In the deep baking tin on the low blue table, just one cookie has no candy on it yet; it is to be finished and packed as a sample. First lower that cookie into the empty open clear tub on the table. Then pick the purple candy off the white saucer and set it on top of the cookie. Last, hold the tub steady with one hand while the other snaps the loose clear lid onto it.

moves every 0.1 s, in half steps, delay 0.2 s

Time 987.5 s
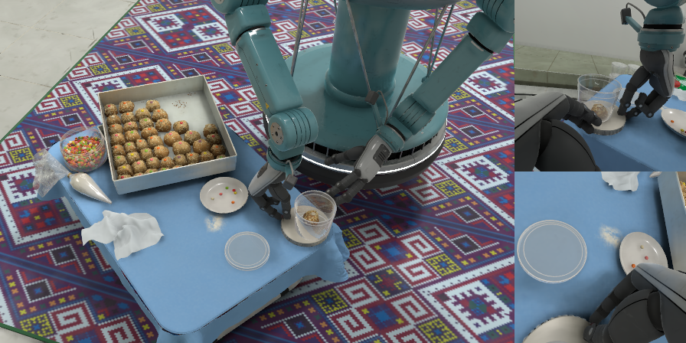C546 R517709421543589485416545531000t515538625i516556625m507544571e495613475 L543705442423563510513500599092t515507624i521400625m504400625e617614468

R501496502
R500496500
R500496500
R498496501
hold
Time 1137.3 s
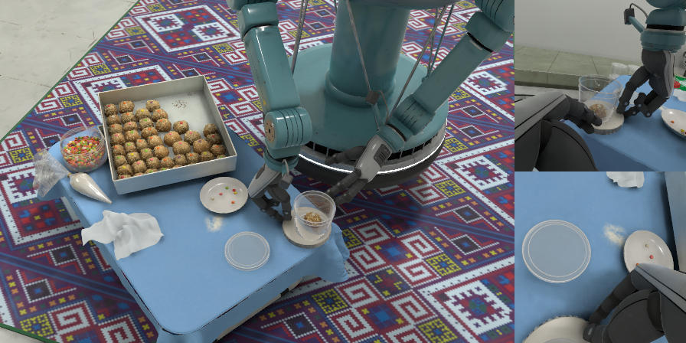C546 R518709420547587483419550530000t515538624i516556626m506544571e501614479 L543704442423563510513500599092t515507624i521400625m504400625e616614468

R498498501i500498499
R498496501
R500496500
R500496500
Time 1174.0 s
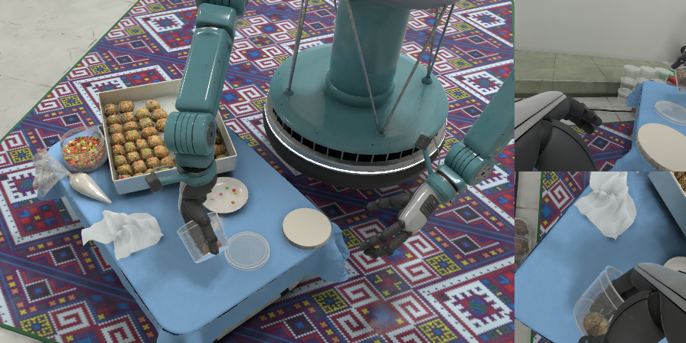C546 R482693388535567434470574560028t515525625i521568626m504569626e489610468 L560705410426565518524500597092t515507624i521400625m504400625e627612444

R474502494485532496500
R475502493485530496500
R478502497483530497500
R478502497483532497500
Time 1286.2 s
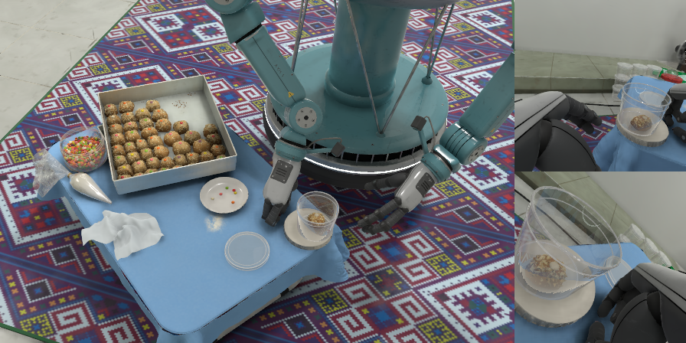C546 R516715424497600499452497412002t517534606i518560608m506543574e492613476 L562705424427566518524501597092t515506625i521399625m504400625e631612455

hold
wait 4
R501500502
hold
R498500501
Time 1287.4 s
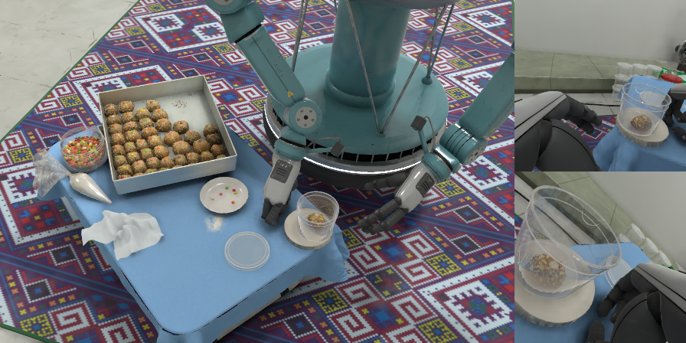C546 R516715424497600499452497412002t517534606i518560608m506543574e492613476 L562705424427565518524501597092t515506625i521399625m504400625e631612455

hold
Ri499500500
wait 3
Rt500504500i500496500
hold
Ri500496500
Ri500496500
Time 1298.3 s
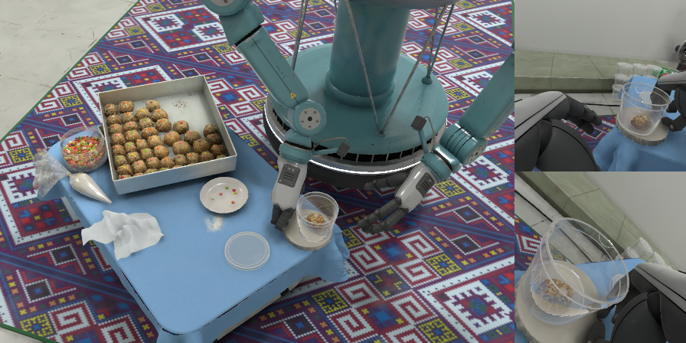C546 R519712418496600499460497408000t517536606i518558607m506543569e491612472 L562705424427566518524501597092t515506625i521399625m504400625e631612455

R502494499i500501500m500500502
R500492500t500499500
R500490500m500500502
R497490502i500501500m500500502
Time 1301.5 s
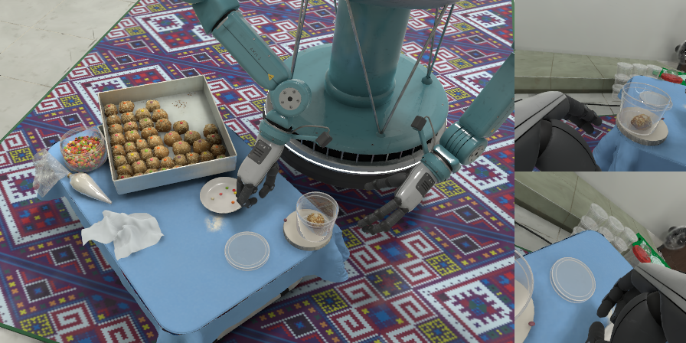C546 R505701423501600500428500431003t517534607i518560609m506544574e477611480 L562705424427566518524501597092t515506625i521399625m504400625e631612455

Rt499460513i497537510
Rt499469504i500528500
Rt498482499
Rt498492498
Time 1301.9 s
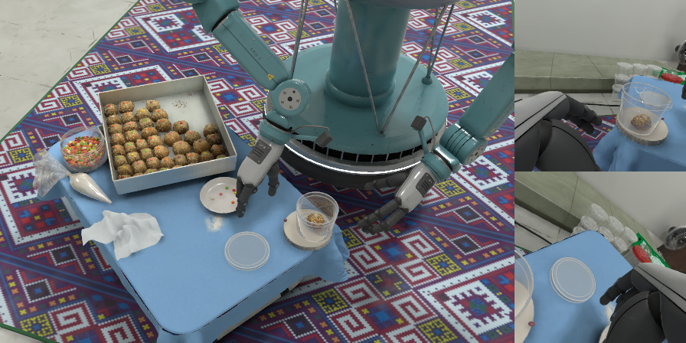C546 R505701423501600500428500430061t517496625i514600625m506544574e477611480 L562705424427566518524501597092t515506625i521399625m504400625e631612455

Rt499496499
hold
Rt500504501i500497501
R500498500500502500500t500511501i500487502 L498500501
R500498500501504502500i500482502 L497500502
R500500500502508499500t499512500i500485501 L496500505
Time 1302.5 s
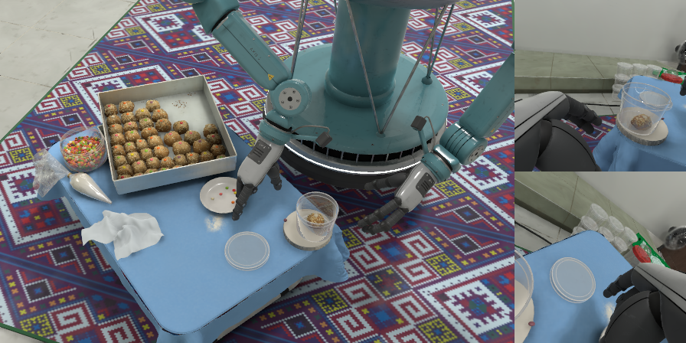C546 R505701423501600500428500431069t515490624i515604624m506544574e477611480 L562705424427566518524501597092t515506625i521399625m504400625e631612455

R498500501504512495500t499512500i500488500 L496500508
R497500500504516492500t500513500i500489500 L493500510502498499500
R496500501503520490500t500513500i500488500e498498494 L489498513
R496500501503522490500t500512500i500488500 L488498514
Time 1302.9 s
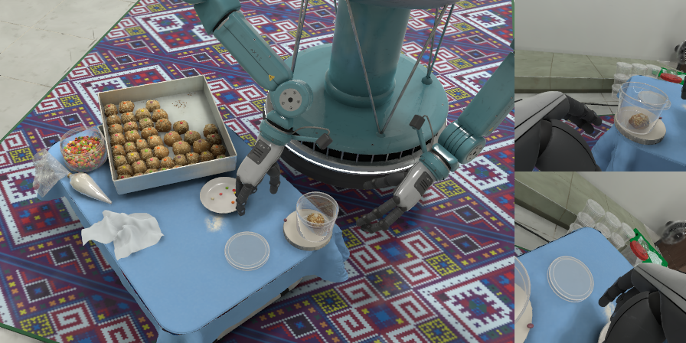C546 R504701423503600502423503436044t515505624i515584625m506544574e478611480 L561705426427566518524501597092t515506625i521399625m504400625e631613456

R494500502505524489500t500510500i500488500 L487500517
R496500501505528486500t500509500i500487500 L486500518
R496500501507530485500t500509500i500487500 L484498519
R496500501505532484500t500510500i500494500 L483498517
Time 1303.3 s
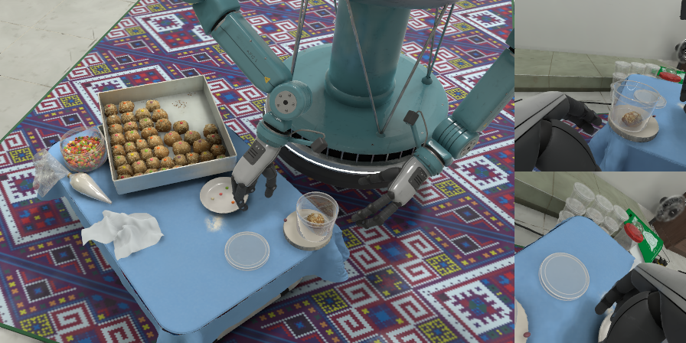C546 R504701424511599503414511450023t515519624i515570626m506544574e478611480 L558705429427566518524500597092t515506625i521399625m504400625e630613459

R496502501505534484500t501511500i501494500 L483500517501498502500
R497502500507536485500t500503500i500497499 L484500519501496502500
R500502500507536485500t501510497i502486496m500500499 L484500519501494502500
R502502499507536482500t500502500i500499500m500499500 L483500517
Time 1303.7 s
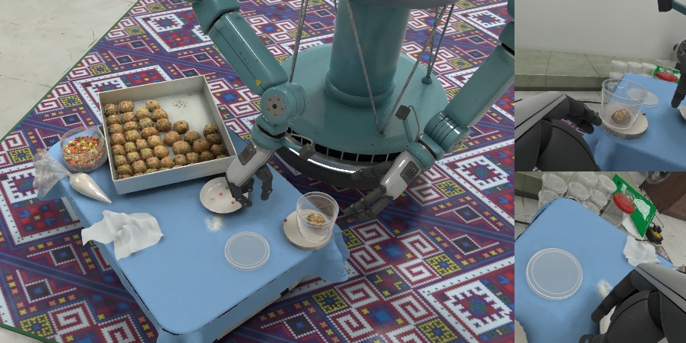C546 R503701424524597503407523472007t515530625i516560626m506544574e479611480 L554705432426565517523500597092t515506625i521399625m504400625e627613462

R504504499507534482500t500505499i500497499e502500493 L481500519500496500500
R508504497504532485500t501513496i502490496m500500498 L482500516500494500500
R508504497502528489500t499500501i499504501m500500501 L483500515500494503500
R510504497500526493500t500503500i500499500m500501500 L485500513500496503500
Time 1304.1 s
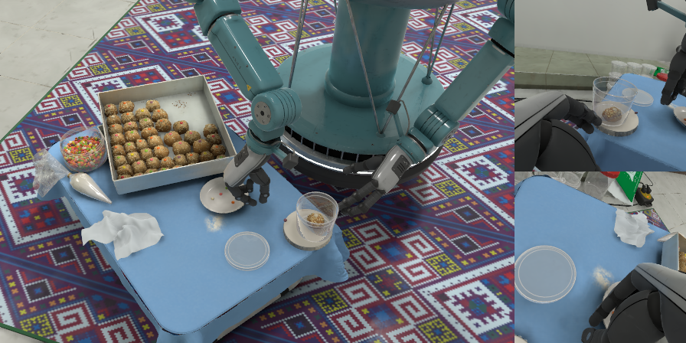C546 R504702423536593500407536498000t516535624i516554624m506543574e480611479 L551704436425565515519499598092t515506625i521399625m504400625e624613466

R515504497499524496500t499496502i498508502m500500499 L485500513501496502500
R515504497499522496500m500500501 L487500512500496500500
R514506495499520496500i499505501m500500501 L485500511500496500500
R512504493499518496500 L487500509500496500500
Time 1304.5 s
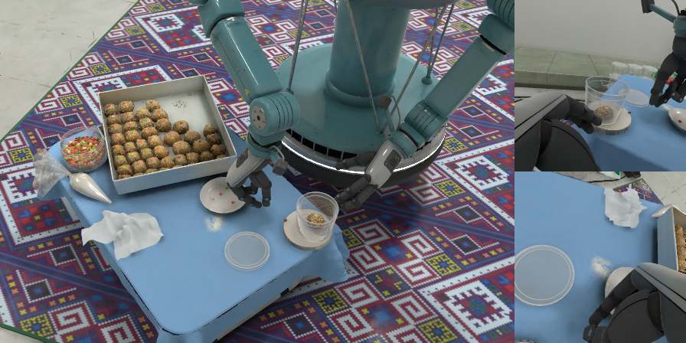C546 R507702422540591493410541516000t515537624i516555625m506544573e484612479 L548704439424564512516499599092t515506625i521399625m504400625e620613468

R512504496499514496500 L489500508501496502500
R510504497499512496500 L490502507
R510502497498510497500 L492502506500498500500
R506502498499508498500
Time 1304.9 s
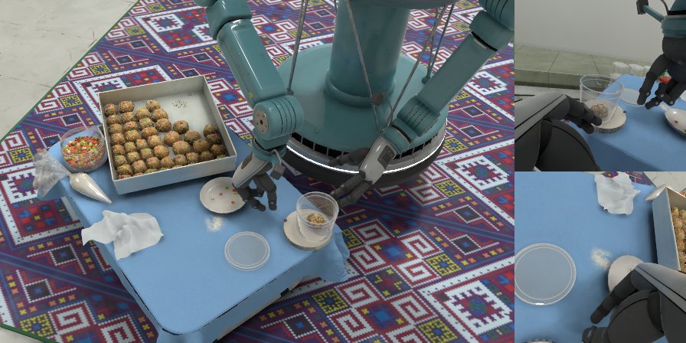C546 R510703421542590487414544526001t515535624i516559625m506544575e487612478 L545704441423563510513499599092t515506625i521399625m504400625e617613469

R503502498500506500500 L497500502
L498500501
hold
hold
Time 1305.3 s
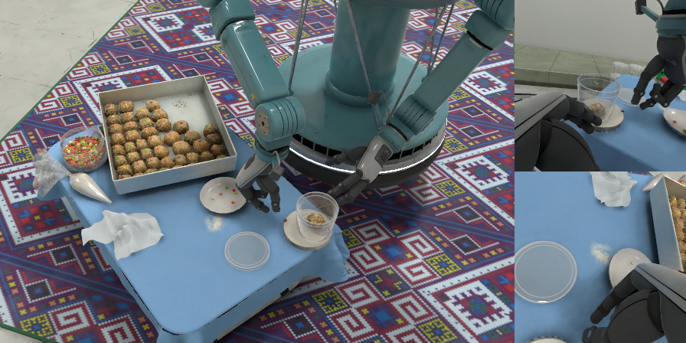C546 R511704421542589485416545531001t515535624i516559625m506544575e488613478 L544705442423563510512499599092t515506625i521399625m504400625e616613469

R504500499
R506502498
R510504497
R514504495499500498500
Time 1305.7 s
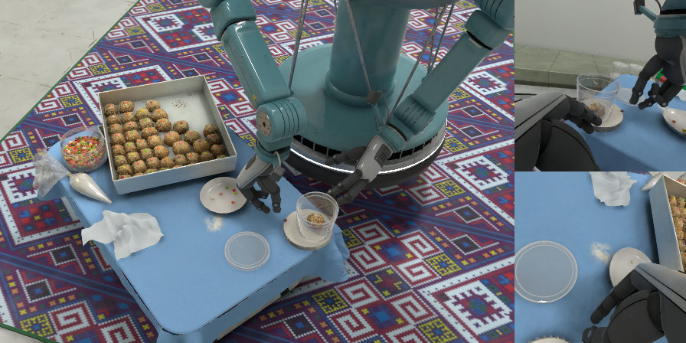C546 R512704421542589484416545531001t515535624i516559625m506544575e489613477 L544705442423563510512499599092t515506625i521399625m504400625e616613470

R518506494
R518506494
R518506494
R515506494
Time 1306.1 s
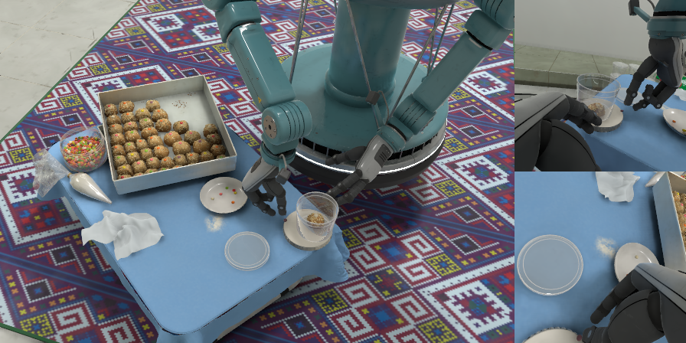C546 R515705419543589484416546531001t515535624i516559625m506544575e491613476 L544705442423563510512499599092t515506625i521399625m504400625e616613470

R514504495
R509502499
R503502500
hold
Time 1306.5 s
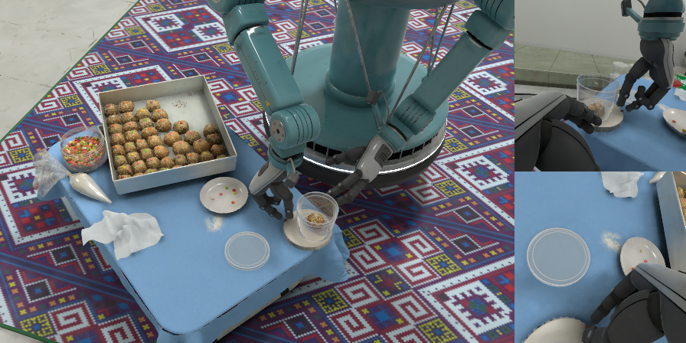C546 R518706418543589484416546531001t515535624i516559625m506544575e494612474 L544705442423563510512499599092t515506625i521399625m504400625e616613470

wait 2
R500498497
R499498496
R500496493
R499494491
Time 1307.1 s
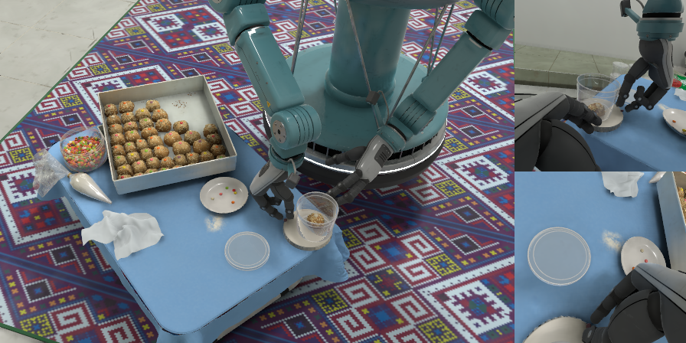C546 R518706418543589484416545531001t515535624i516559625m506544575e494612474 L544705442423563510512499599092t515506625i521399625m504400625e616613470

R499494488
R499498488502500499500
R501502492
R504506495
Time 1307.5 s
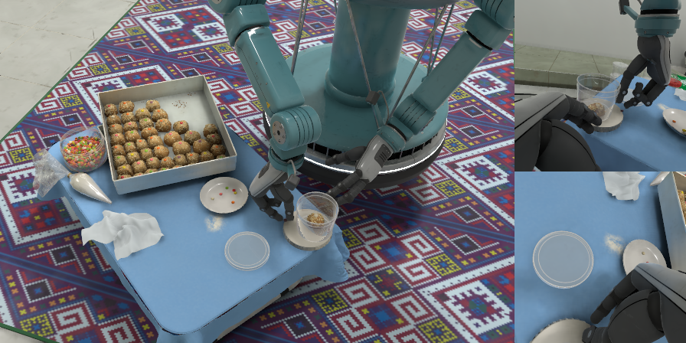C546 R518705416543589484416546531001t515535624i516559625m506544575e494612472 L544705442423563510512499599092t515506625i521399625m504400625e616613470

R503506498
R503504498
hold
R503502500
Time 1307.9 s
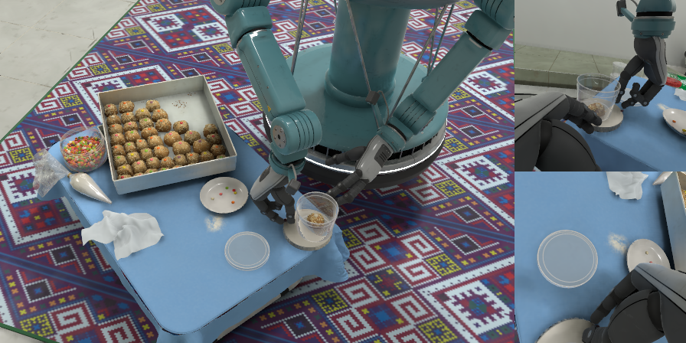C546 R518706415543589485417546531001t515535624i516559625m506544575e496612470 L544705442423563510512499599092t515506625i521399625m504400625e616613470

R502502503
R502500503
hold
hold
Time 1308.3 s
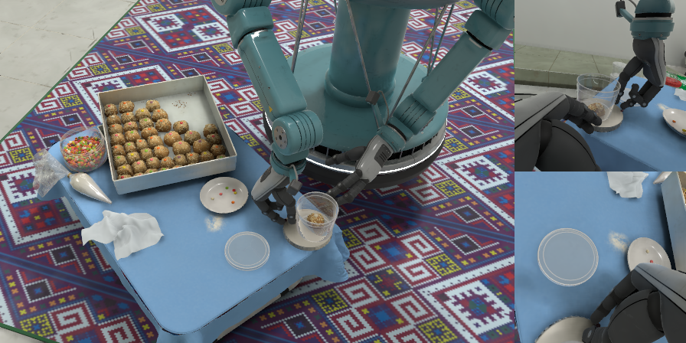C546 R519706416543589485417546531001t515535624i516559625m506544575e496612470 L544705442423563510512499599092t515506625i521399625m504400625e616613470

hold
hold
hold
R501500502
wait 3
R501500502
hold
hold
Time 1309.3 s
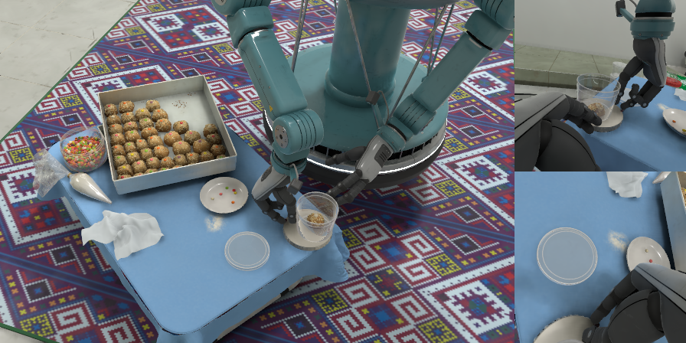C546 R519706416543589485417546531001t515535624i516559625m506544575e496612471 L544705442423563510512499599092t515506625i521399625m504400625e616613470

hold
hold
hold
hold
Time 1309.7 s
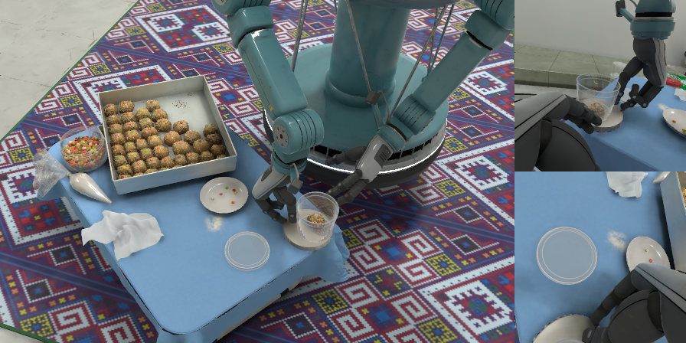C546 R519706416543589485417546531001t515535624i516559625m506544575e496612471 L544705442423563510512499599092t515506625i521399625m504400625e616613470

hold
R501502502
hold
hold
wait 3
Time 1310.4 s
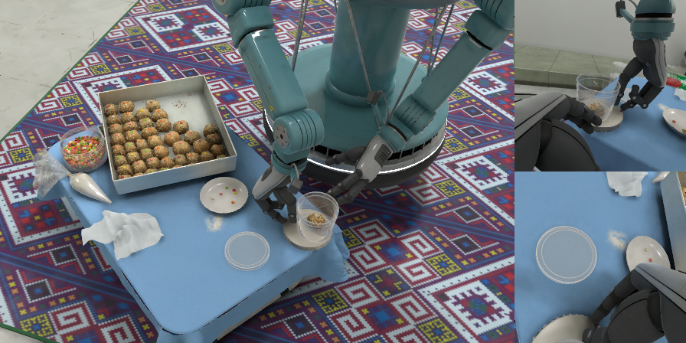C546 R519707416543589485417546531001t515535624i516559625m506544575e496612471 L544705442423563510512499599092t515506625i521399625m504400625e616613470

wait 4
R501500502
hold
hold
hold
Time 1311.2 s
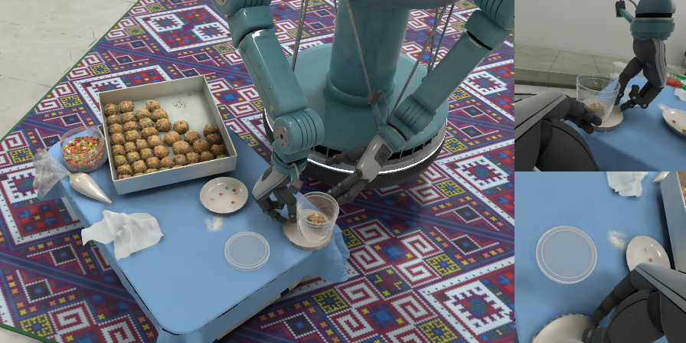C546 R520706416543589485417546531001t515535624i516559625m506544575e496612471 L544705442423563510512499599092t515506625i521399625m504400625e616613470

R501498502
hold
hold
hold
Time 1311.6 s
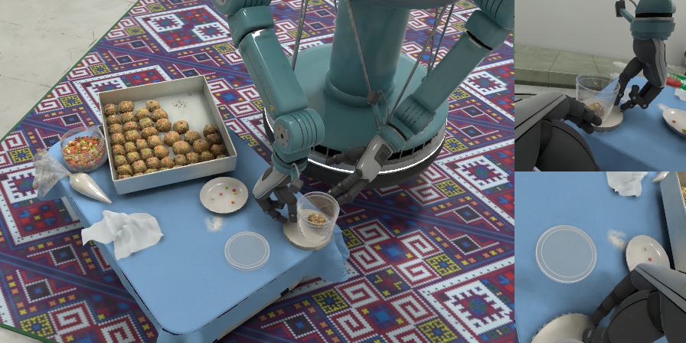C546 R520706417543589485417546531001t515535624i516559625m506544575e496612471 L544705442423563510512499599092t515506625i521399625m504400625e616613470

hold
hold
hold
R499500498498500501500
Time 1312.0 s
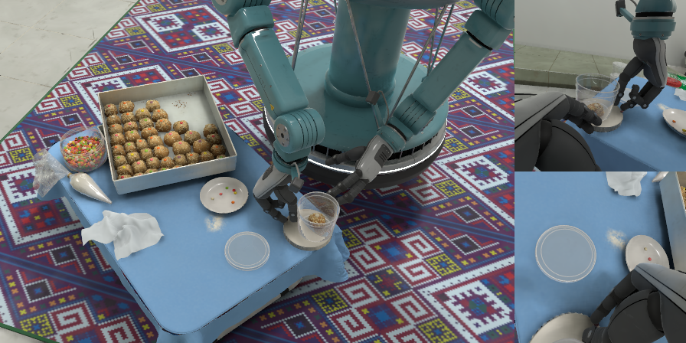C546 R520706417543589485417546531001t515535624i516559625m506544575e496612471 L544705442423563510512499599092t515506625i521399625m504400625e616613470

R499498498e492498499
R498496501
R497494502
R498496504
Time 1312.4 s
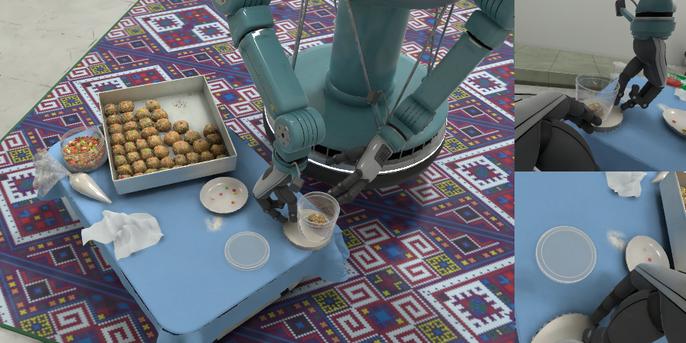C546 R520706416543589484416545531001t515535624i516559625m506544575e495612471 L544705442423563510512499599092t515506625i521399625m504400625e616613470

R498498507
R497498510
R495498511
R496502508
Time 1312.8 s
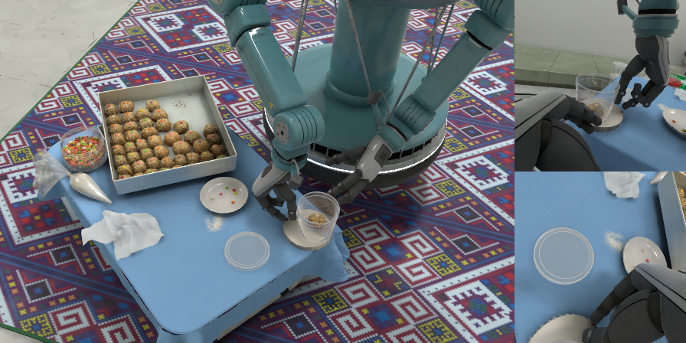C546 R519705418542589484416545531001t515535624i516559625m506544575e494612473 L544705442423563510512499599092t515506625i521399625m504400625e616613469

R496506505
R500506503
R501504502
hold
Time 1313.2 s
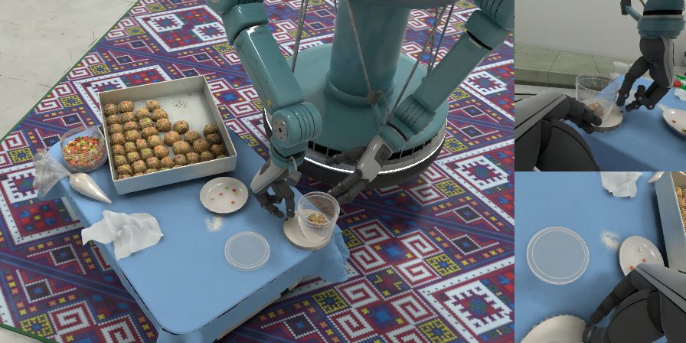C546 R518706419543589484416545531001t515535624i516559625m506544575e493612474 L544705442423563510512499599092t515506625i521399625m504400625e616613469

R500502500
hold
hold
hold
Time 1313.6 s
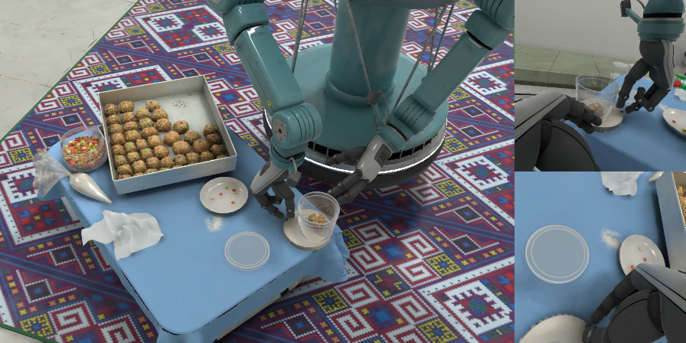C546 R518706419543589484416545531001t515535624i516559625m506544575e494612474 L544705442423563510512499599092t515506625i521399625m504400625e616613469

R499498498
R499496496
R500496493
R501496492
R503496490
R505496489
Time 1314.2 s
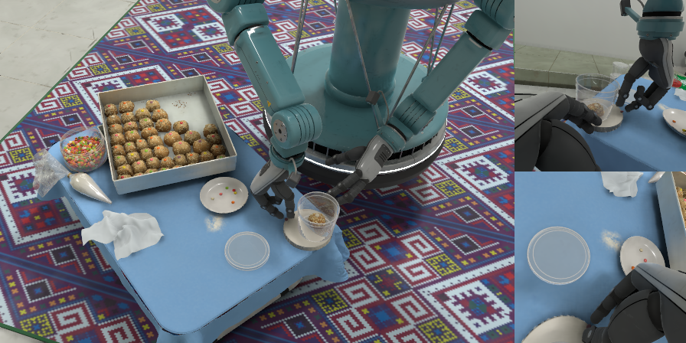C546 R518706418543589484416545531001t515535624i516559625m506544575e494612473 L544705442423563510512499599092t515506625i521399625m504400625e616613469

R507498492
R506502495500498500500
R506504498
R504504499
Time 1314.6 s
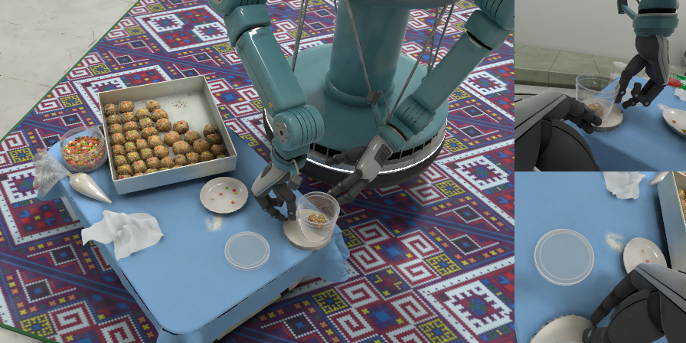C546 R519705416543589484416545531001t515535624i516559625m506544575e495612472 L544705442423563510512499599092t515506625i521399625m504400625e616613469

hold
hold
R501500502
hold
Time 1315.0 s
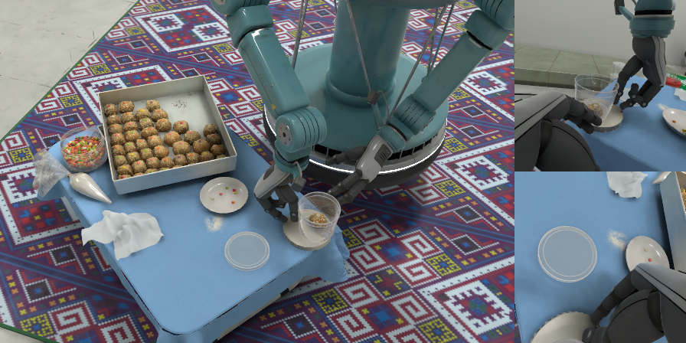C546 R520706416543589485416545530001t515535624i516559625m506544575e496612471 L544705442423563510512499599092t515506625i521399625m504400625e616613469

hold
R501500502
hold
hold
hold
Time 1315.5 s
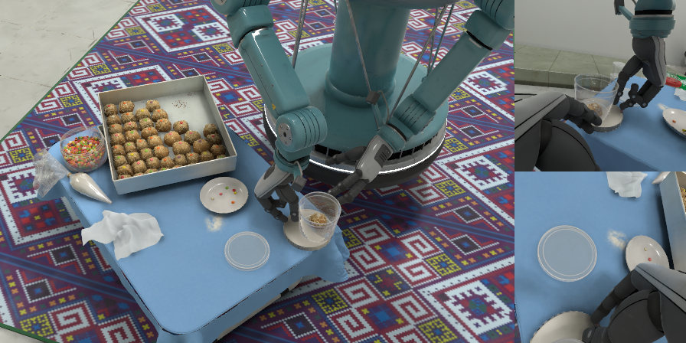C546 R520706417543589485416545530001t515535624i516559625m506544575e496612471 L544705442423563510512499599092t515506625i521399625m504400625e616613469

hold
hold
R500500503
hold
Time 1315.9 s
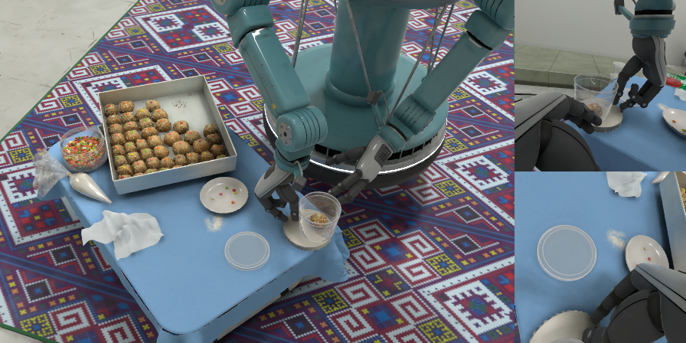C546 R521706417543589485416545530001t515535624i516559625m506544575e496612471 L544705442423563510512499599092t515506625i521399625m504400625e616613469

R500500503
R501500502
hold
hold
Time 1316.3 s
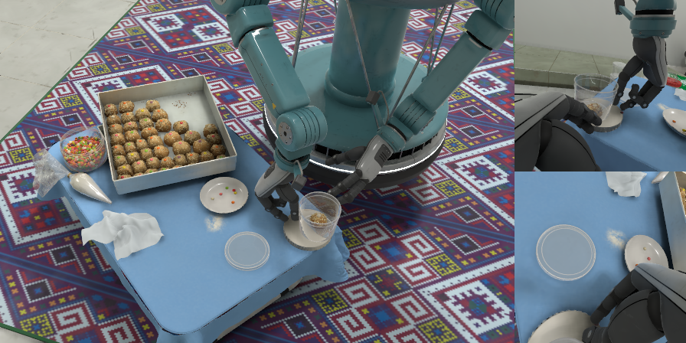C546 R521706417543589485416545530001t515535624i516559625m506544575e496612472 L544705442423563510512499599092t515506625i521399625m504400625e616613469

hold
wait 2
R501500502
hold
R500500503
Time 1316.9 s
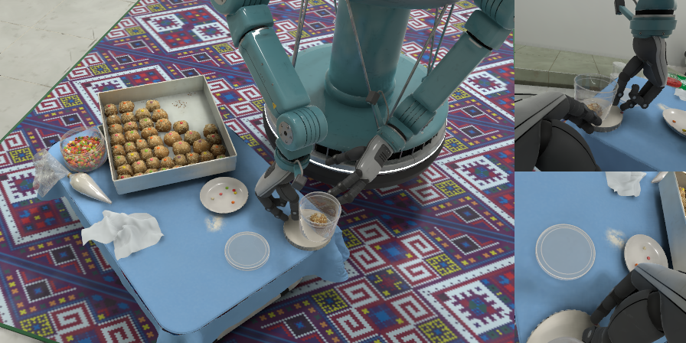C546 R521706417543589485416545530001t515535624i516559625m506544575e496612472 L544705442423563510512499599092t515506625i521399625m504400625e616613469

R500500503
hold
R501500502
hold
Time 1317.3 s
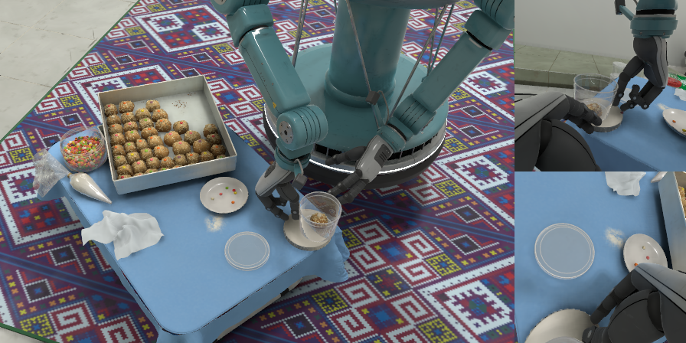C546 R521706418543589485416545530001t515535624i516559625m506544575e496612473 L544705442423563510512499599092t515506625i521399625m504400625e616613469

hold
hold
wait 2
R500500500500502500500
R500498500
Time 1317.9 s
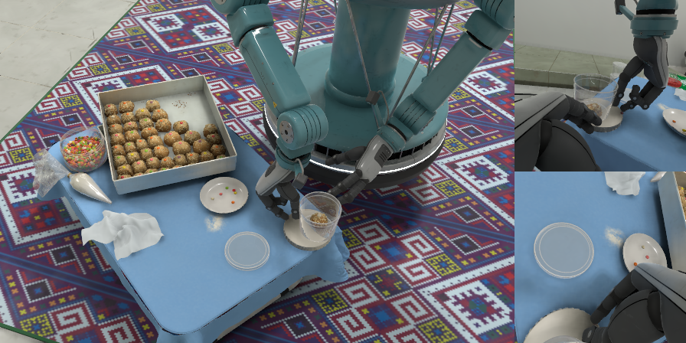C546 R521706418543589485416545530001t515535624i516559625m506544575e496612473 L544705442423563510512499599092t515506625i521399625m504400625e616613469

R500496500
R498496501
R498498504
R496498505
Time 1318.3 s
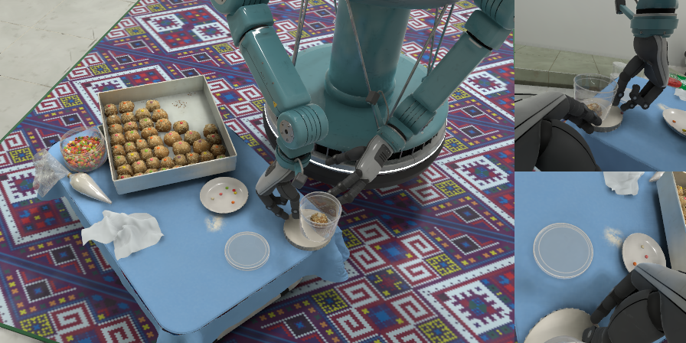C546 R521705418542589484416545531001t515535624i516559625m506544575e495612473 L544705442423563510512499599092t515506625i521399625m504400625e616613469

R493500508
R491500509
R493502508
R494506505
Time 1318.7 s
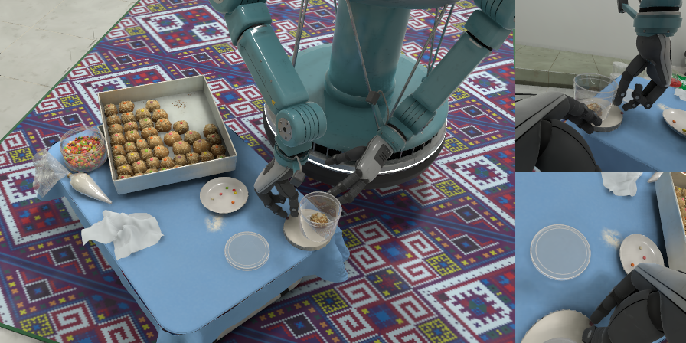C546 R520705419542589484416545531001t515535624i516559625m506544575e494613475 L544705442423563510512499599092t515506625i521399625m504400625e616613469

R497508502
R500506500
hold
hold
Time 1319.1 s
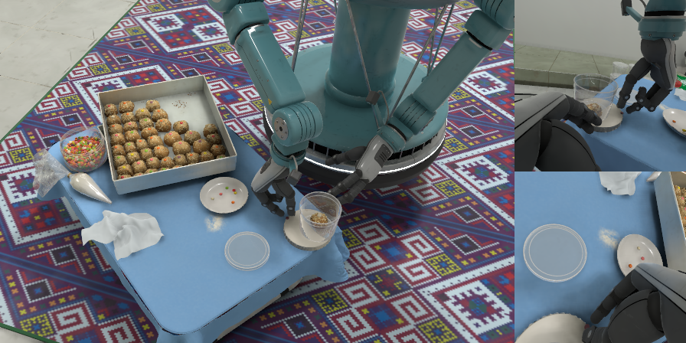C546 R519706420543589484416545531001t515535624i516559625m506544575e494613475 L544705442423563510512499599092t515506625i521399625m504400625e616613469

hold
R500504500
R500508500
R500510500502500499500
R500508500
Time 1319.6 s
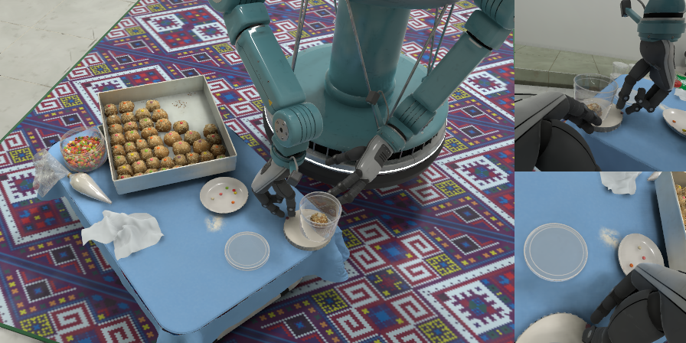C546 R519707420543589484416545531001t515535624i516559625m506544575e494612474 L544705442423563510512499599092t515506625i521399625m504400625e616613469

R500506500
R502506499
hold
hold
